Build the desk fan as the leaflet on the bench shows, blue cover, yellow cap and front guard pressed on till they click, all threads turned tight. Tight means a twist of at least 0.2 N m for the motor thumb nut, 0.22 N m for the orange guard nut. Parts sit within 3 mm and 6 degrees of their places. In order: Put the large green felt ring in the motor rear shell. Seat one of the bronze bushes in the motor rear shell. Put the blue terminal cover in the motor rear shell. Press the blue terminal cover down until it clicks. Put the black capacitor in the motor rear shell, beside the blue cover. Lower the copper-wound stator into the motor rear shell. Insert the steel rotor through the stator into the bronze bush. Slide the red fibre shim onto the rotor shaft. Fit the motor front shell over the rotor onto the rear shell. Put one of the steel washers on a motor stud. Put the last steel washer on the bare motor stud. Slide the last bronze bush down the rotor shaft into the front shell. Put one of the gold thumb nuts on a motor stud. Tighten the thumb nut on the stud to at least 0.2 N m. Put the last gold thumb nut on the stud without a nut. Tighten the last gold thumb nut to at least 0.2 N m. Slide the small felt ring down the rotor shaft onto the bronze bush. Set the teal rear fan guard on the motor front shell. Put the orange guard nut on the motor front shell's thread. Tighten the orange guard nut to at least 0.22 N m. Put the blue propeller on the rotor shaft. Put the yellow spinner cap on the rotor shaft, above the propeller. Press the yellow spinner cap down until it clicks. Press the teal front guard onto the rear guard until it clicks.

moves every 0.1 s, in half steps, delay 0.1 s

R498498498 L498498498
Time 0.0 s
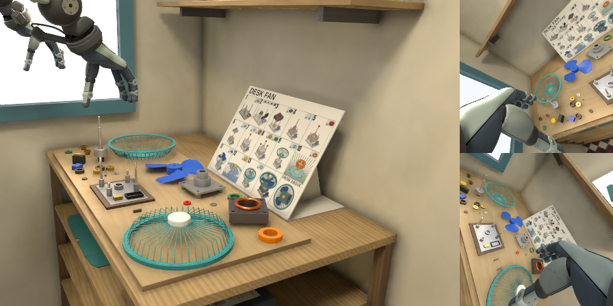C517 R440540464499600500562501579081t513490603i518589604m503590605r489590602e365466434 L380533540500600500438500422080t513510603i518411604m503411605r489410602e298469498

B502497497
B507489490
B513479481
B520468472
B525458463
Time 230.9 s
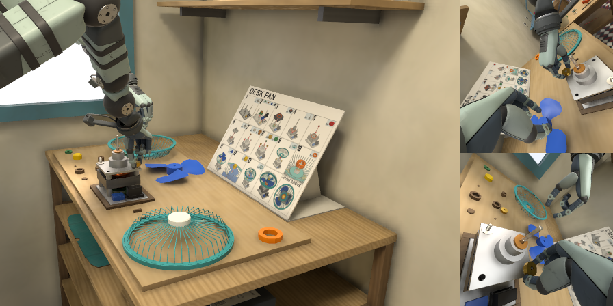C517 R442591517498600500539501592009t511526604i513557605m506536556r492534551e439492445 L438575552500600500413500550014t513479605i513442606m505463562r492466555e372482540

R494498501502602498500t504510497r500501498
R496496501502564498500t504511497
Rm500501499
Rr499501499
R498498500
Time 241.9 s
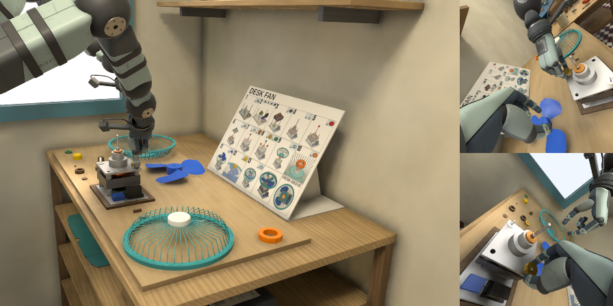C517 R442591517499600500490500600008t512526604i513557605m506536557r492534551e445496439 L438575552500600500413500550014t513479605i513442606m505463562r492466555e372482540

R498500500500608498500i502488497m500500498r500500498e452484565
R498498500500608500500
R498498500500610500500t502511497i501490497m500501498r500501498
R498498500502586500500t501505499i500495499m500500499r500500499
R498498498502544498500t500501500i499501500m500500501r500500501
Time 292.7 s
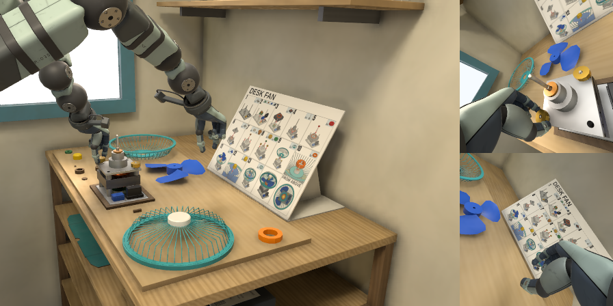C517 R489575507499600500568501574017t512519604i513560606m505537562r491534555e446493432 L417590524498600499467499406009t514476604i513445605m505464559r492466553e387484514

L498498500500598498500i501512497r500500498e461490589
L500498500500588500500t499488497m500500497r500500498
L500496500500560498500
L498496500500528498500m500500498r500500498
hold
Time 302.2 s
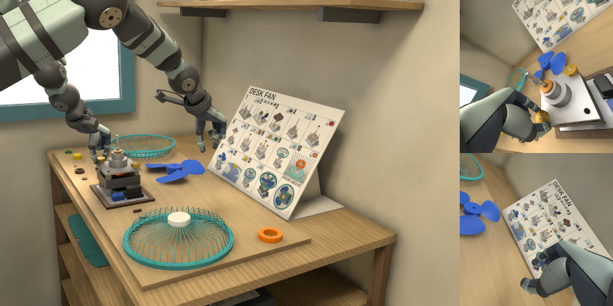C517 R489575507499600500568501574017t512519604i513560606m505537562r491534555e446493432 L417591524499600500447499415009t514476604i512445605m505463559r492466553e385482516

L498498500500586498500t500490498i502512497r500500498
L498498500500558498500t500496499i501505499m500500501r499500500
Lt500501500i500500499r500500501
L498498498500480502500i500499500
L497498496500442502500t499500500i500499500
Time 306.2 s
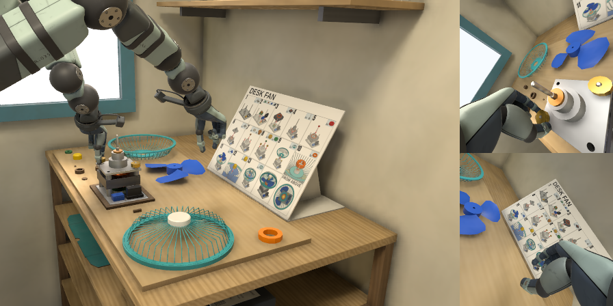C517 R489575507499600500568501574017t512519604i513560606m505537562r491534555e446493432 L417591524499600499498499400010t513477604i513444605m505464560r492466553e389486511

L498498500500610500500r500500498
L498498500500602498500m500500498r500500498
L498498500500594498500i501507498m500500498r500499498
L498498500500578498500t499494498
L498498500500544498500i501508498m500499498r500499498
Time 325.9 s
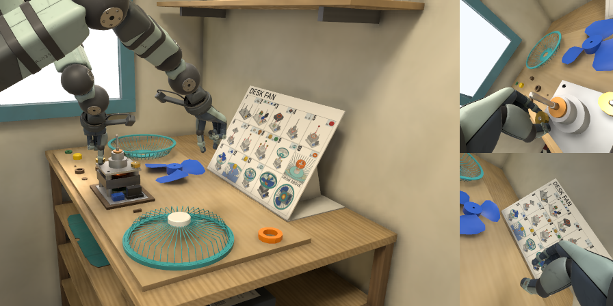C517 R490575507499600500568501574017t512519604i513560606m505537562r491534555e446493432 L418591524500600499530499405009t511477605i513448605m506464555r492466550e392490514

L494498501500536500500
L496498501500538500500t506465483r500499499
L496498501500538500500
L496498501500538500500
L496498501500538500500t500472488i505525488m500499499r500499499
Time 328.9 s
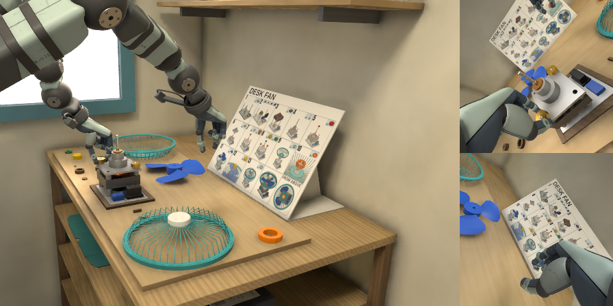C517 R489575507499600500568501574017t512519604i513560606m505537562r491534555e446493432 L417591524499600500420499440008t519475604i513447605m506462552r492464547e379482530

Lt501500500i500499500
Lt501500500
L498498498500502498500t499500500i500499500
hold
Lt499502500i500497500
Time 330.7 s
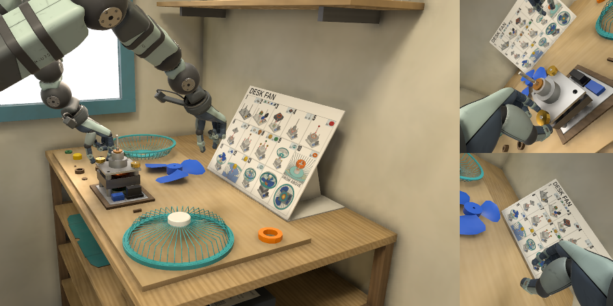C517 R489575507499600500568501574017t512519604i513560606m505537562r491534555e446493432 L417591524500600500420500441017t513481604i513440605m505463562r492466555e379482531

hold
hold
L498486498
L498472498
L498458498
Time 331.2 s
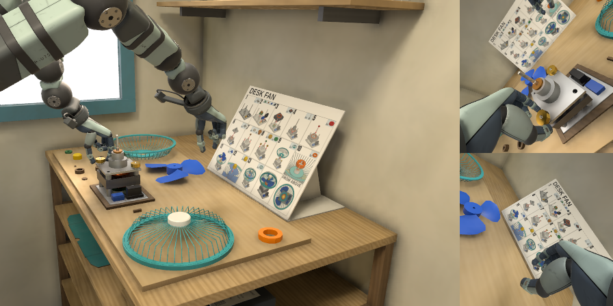C517 R489575507499600500568501574017t512519604i513560606m505537562r491534555e446493432 L417590525499600500420499441017t513481604i513440605m506463562r492466555e378481531

L498460498
L498484498
L498514498
L500518500
hold
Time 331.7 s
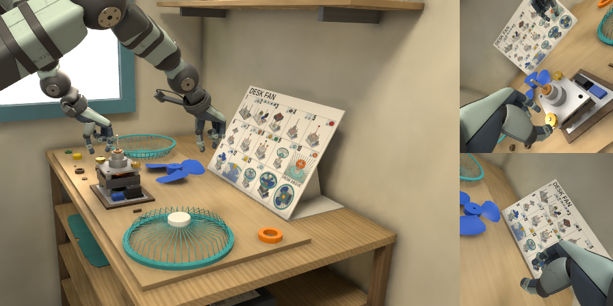C517 R489575507499600500568501574017t512519604i513560606m505537562r491534555e446493432 L417585524499600500420499441017t513481604i513440605m506463562r492466555e374478530

hold
hold
hold
hold
Li500499500
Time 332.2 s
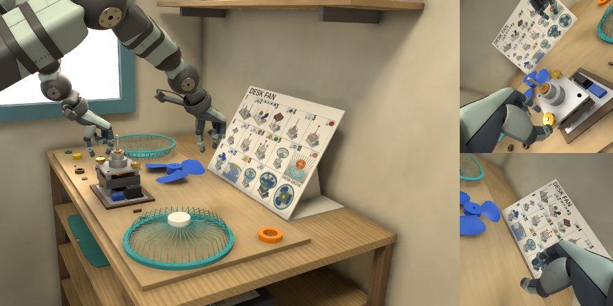C517 R489575507499600500568501574017t512519604i513560606m505537562r491534555e446493432 L417586525499600500420499441017t513481604i513440605m506463562r492466555e375478530

L498500498t500507501i500491501
Lt500517502i500481501
Lt500525500i500475499
Lt500522497i500480497
Lt500513497
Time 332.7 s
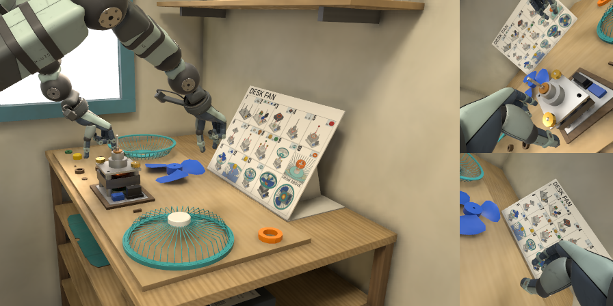C517 R489575507499600500568501574017t512519604i513560606m505537562r491534555e446493432 L417586524499600500420499441049t513502606i512417606m505463562r492466555e375478530

hold
hold
hold
hold
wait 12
L494502522500494498500t500496501i500501500
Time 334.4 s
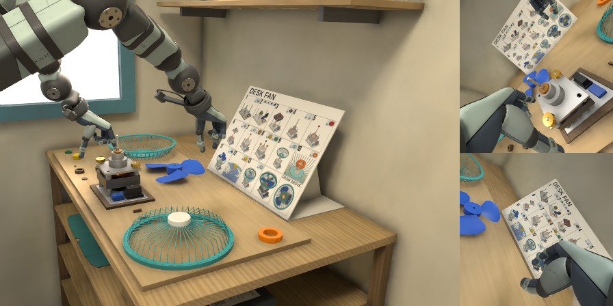C517 R489575507499600500568501574017t512519604i513560606m505537562r491534555e446493432 L417586524499600500420499441060t513510603i512413604m505463562r492466555e375478530

L489506547500486498500t500492500i500504501
L482512573500480500500t500489496i500507498
L480514592502474500500t500488491i500507494
L478516602502472500500t500489488i500509489
L476516603502472500500t500490491i500508488
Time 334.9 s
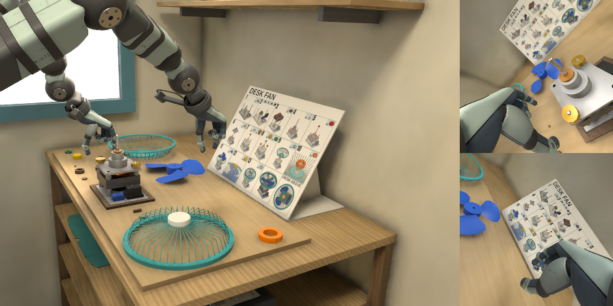C517 R489575507499600500568501574017t512519604i513560606m505537562r491534555e446493432 L415589539500600500429500430042t513498600i512423604m505463562r492466555e372481539

L474514603502470500500t501490495i501509492e471526559
L473514601504470499500t500497498i501509496e470526553
L464516597504470499500t500498499i500503499e469524547
L453516593502470500500t500497499i500503499e464522542
L439514584502472498500t500497499i500503499
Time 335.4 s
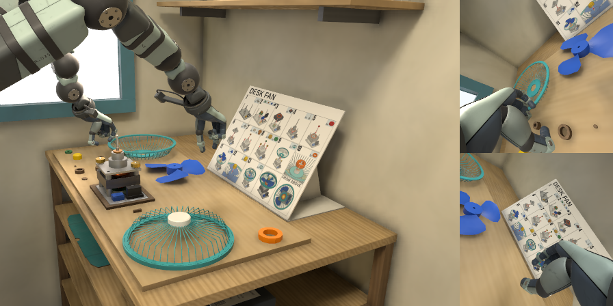C517 R489575507499600500568501574017t512519604i513560606m505537562r491534555e446493432 L408593566500600502450502413025t513487591i513436592m505463562r492466555e363487553

L427516576502472498500t500492498i501509497m500501498r500500499
L420514569504470499500t500499500i500501500m500501500r500500501
L415514564504470499500t500497500i500503500r500501500
L415514562502472500500t500503501i499496502m500500501r500500501
L416514560502472500500
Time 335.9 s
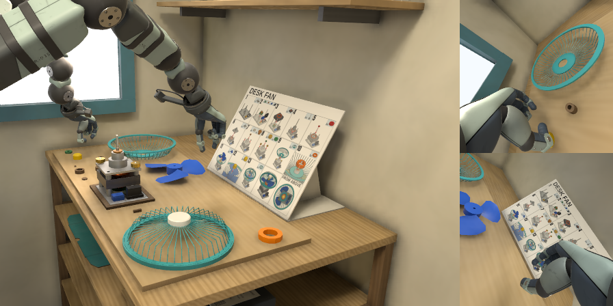C517 R489575508499600500567501574017t512519604i513560606m505537562r491534555e446493432 L389597587501600503475504403017t513482590i514440591m506464562r492466555e350491562

L418516559502472500500
L425520554502474500500i500499500
L448528535502480500500e480530520
L473532518502486500500
L489522506
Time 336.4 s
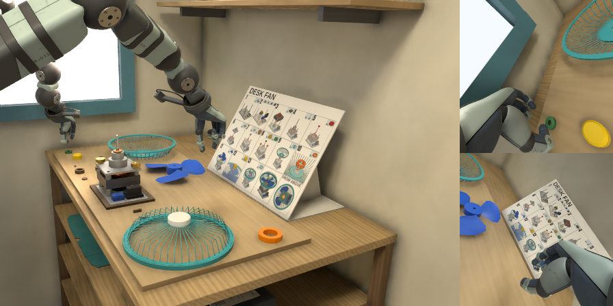C517 R489575508499600500568501574017t512519604i513560606m505537562r491534555e446493432 L369603601501600504498504400021t513484591i514438592m505464562r492466556e337496568

hold
L499498496
hold
hold
hold
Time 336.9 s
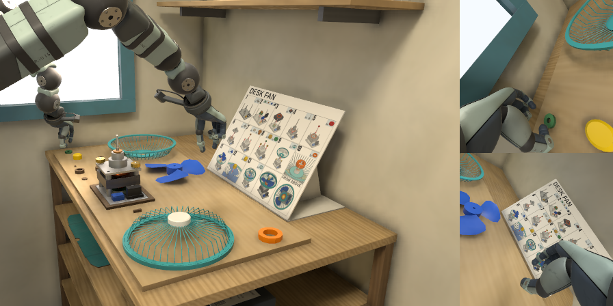C517 R489575508499600500568501574017t512519604i513560606m505537562r491534555e446493432 L368606602500600505501505400021t513484591i514438592m505464562r492466556e338499569

L502498498
hold
L501496496
hold
hold
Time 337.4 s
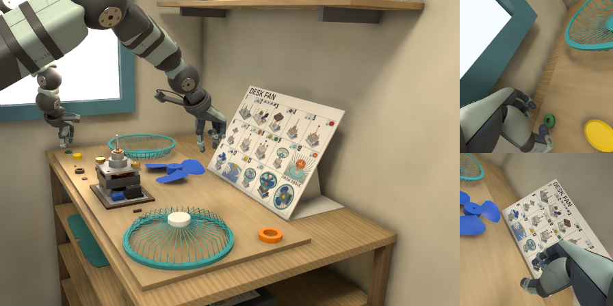C517 R489575508499600500568501574017t512519604i513560606m505537562r491534555e446493432 L368606602500600505501505400021t513484591i514438592m505464562r492466556e338499569

L500498498
L500504498
L497516496
L497524496
L498526498
L498522498
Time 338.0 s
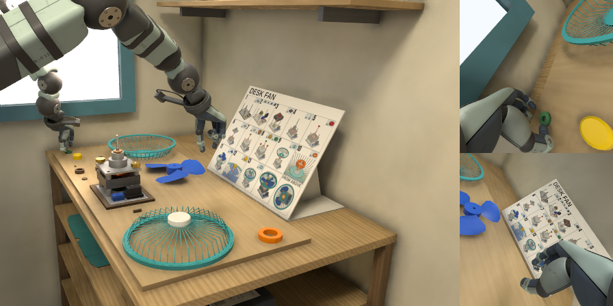C517 R489575508499600500568501574017t512519604i513560606m505537562r491534555e446493432 L368610602500600505501505400021t513484591i514438592m505464562r492466556e340501570

L497516496
L499510496
hold
hold
hold
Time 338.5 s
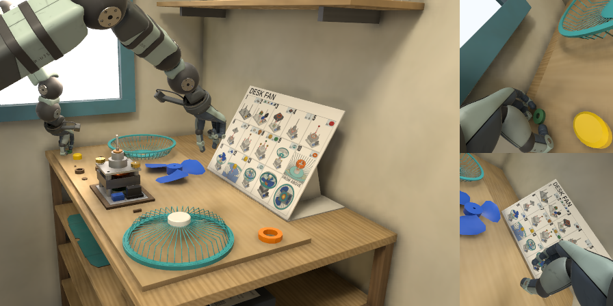C517 R489575507499600500568501574017t512519604i513560606m505537562r491534555e446493432 L368613602500600505501505400020t513484590i514438592m505464562r492466556e341504571

Lt501499501i500502500
Lt501496501i500505500
hold
Li501505500
Lt502496500i501505500
Li501505500
Lt501496500i500505500
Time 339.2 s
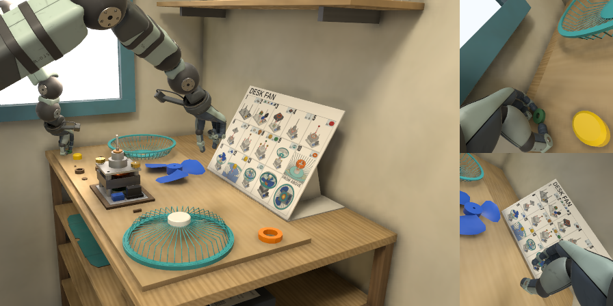C517 R489575507499600500568501574017t512519604i513560606m505537562r491534555e446493432 L368613602500600505501505400015t513482590i515444592m505464562r492466556e341504571

Lt501496500i500505500
Lt501499501i500501500
Lt501498500i501502499r500500499
L498500498t501497499i501504498m500500497r500500497
L498492498
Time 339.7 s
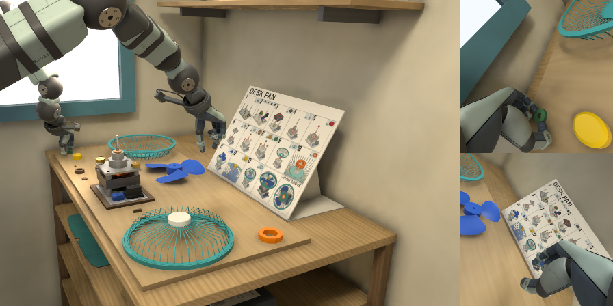C517 R489575507499600500568501574017t512519604i513560606m505537562r491534555e446493432 L368613602500600505501505400011t514479590i515447592m506464562r492466556e341504571

L500480500t500497499i500505498m500500497r500500498
L500464498m500500497r500500498
L497458496
L497470496i501505498m500500497r500500498
L500488498
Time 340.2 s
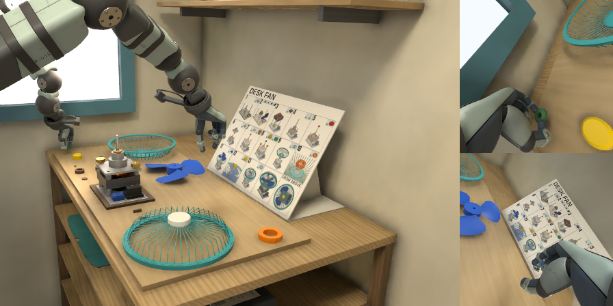C517 R489575508499600500568501574017t512519604i513560606m505537562r491534555e446493432 L368607602500600505501505400009t514477591i515448592m506464557r492466552e339499570

Lm500500498r500500498
hold
L501496496
L511488482500502500500m500499499r500499499
L525480462500506500500
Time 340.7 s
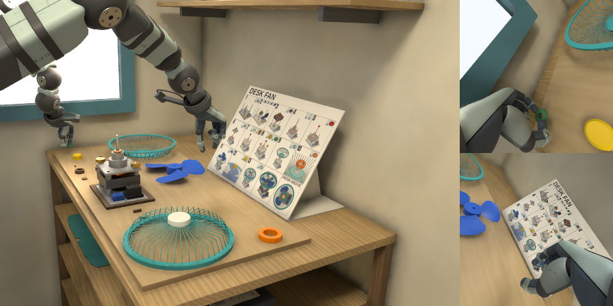C517 R489575508499600500568501574017t512519604i513560606m505537562r491534555e446493432 L368606602500600505501505400008t514477591i515448591m506464555r492466549e339498569

L542472443498510500500
L551464429498514502500e546472474
L558460423498514502500
L559458419498514500500
L557460419498514500500
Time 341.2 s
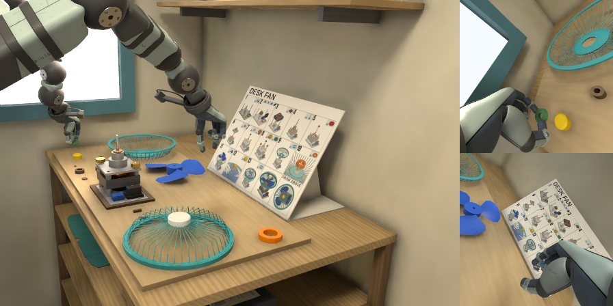C517 R489575508499600500568501574017t512519604i513560606m505537562r491534555e446493432 L379599587500600504491504400009t514477591i515448591m506463554r492465549e349491563

L558460421498516500500
L558460421498516500500
L558458421498514500500
L558460421498514500500
L560460421498514500500e528474445
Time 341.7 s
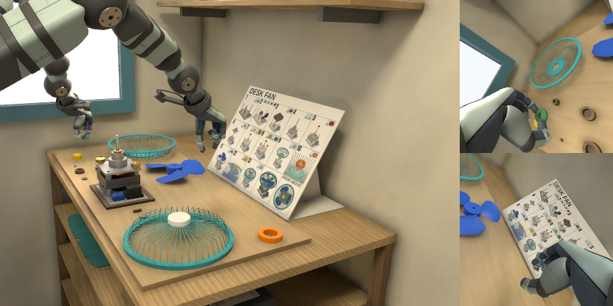C517 R489575508499600500568501574017t512519604i513560606m505537562r491534555e446493432 L395588567499600502478502402009t514477591i515448591m506463554r492465549e362482548

L557460419498514500500e522478449
L558460421498514500500
L558460421496516501500
L558460421496516501500
L558458421498514500500t499497498i501504499r500499499
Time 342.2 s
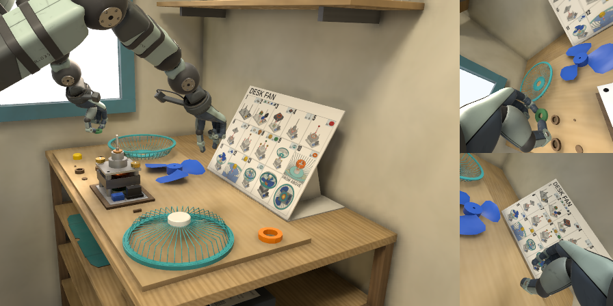C517 R489575507499600500568501574017t512519604i513560606m505537562r491534555e446493432 L411578546499600500465500406009t514477591i515448591m506463554r492465549e368475533

L558460423498514500500
L556468423498514500500
L553480428498514500500
L535504450498510498500
L517526474498506498500
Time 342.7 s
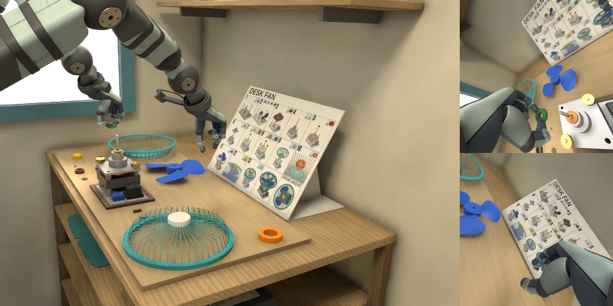C517 R489575507499600500568501574017t512519604i513560606m505537562r491534555e446493432 L426569525498600499453498412008t514476590i515448592m506463554r492464548e372472519

L504524491
hold
hold
hold
L498498500
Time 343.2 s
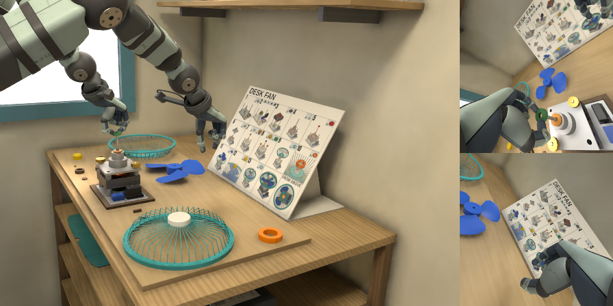C517 R489575507499600500568501574017t512519604i513560606m505537562r491534555e446493432 L429573522498600498451497413008t514476590i515448592m506463554r492464548e376474517

hold
L498500500500500502500
L498498500503500505500
L498498500503500505500
L498502498
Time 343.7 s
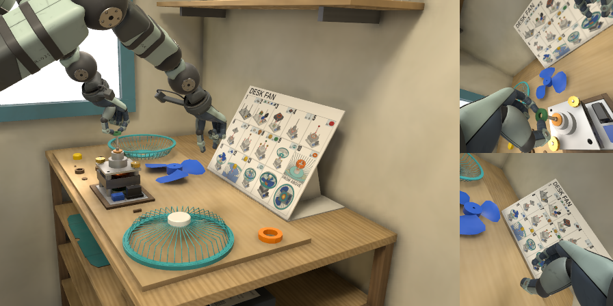C517 R489575507499600500568501574017t512519604i513560606m505537562r491534555e446493432 L429573522496600499451497413008t514476590i515448592m506463554r492464548e376475517

L498506498
L498506500
L498504500
hold
hold
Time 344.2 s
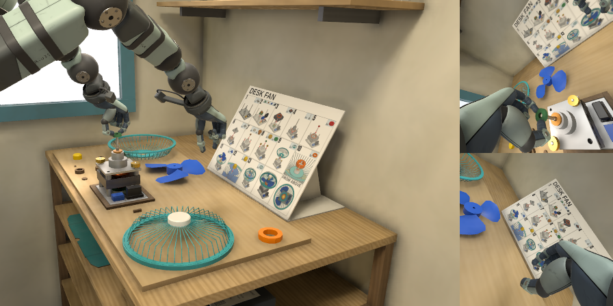C517 R489575507499600500568501574017t512519604i513560606m505537562r491534555e446493432 L429574522495600499451497413008t514476590i515448592m506463554r492464548e377475516

hold
hold
L496500501
hold
L496500501
L496498501
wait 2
L496510501496500489500
L496520501492500479500
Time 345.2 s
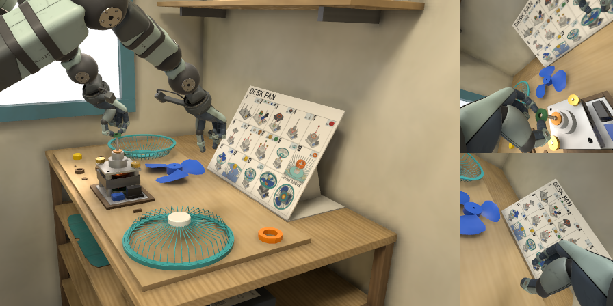C517 R489575507499600500568501574017t512519604i513560606m505537562r491534555e446493432 L428574522495600499451497413008t514476590i515448592m506463554r492464548e377475516

L496520501489500478500
L496516501490500480500
L496514501490500480500
L496514501490500480500
L496518501488500480500e507518533
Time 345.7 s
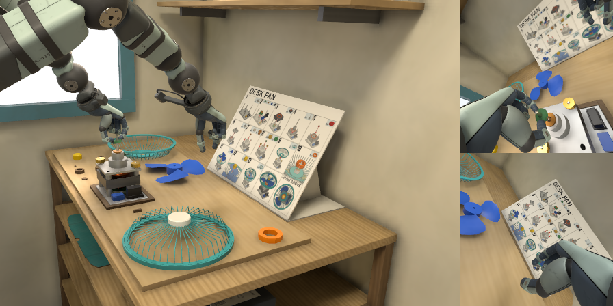C517 R489575507499600500568501574017t512519604i513560606m505537562r491534555e446493432 L429579522514599491451499413008t514476590i515448592m506463554r492464548e377477522

L496522501488498482500e513522532
L496518501494498489500
L496514499t500499499i500504498
L498512500t499500500i500501500
L498510500t499501501i500499501
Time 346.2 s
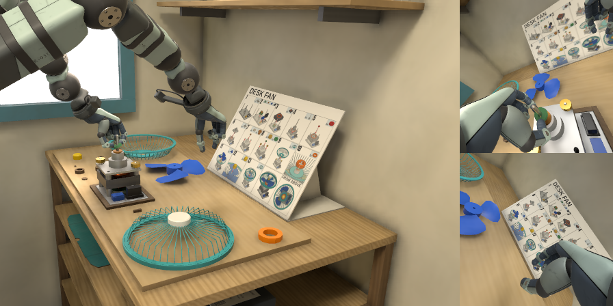C517 R489575507499600500568501574017t512519604i513560606m505537562r491534555e446493432 L429583522526595484451499413008t514476590i515448591m506463554r492464548e379480527

hold
Lt500501500i500498500
Lt500502500
Lt500504500i500496500
Lt500506500i499493500m500501502r500501502
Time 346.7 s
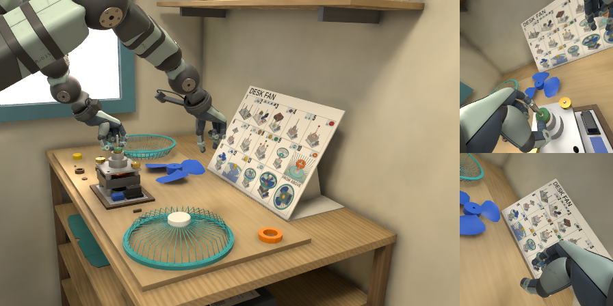C517 R489575507499600500567501574017t512519604i513560606m505537562r491534555e446493432 L429584522526595484451499413010t513478590i515446592m506463554r492464548e380481527

Lt500503500m500500505r500501504
Lm500501506r500501505
Lm500500505r500501504
Lm500500503r500501504
Lm500500502
